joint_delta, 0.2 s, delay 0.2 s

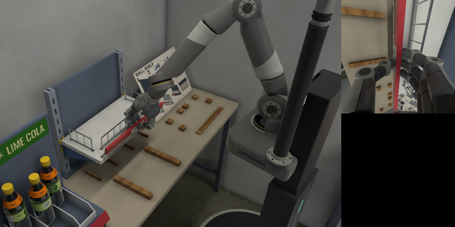R joints -17 21 25 123 -65 30 73, 519 294 258, 43 6 -90, 89 13 43, 8, tips 0 -18 176, 30 14 178, 0 14 178, -30 14 177. Torso joints 835. Base. Camera -325 1100 1159, 51 -63 -59, -76 -65 3

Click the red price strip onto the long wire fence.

R482519487480474498521492t500510496i500497499m500495498r500497499 B500500500
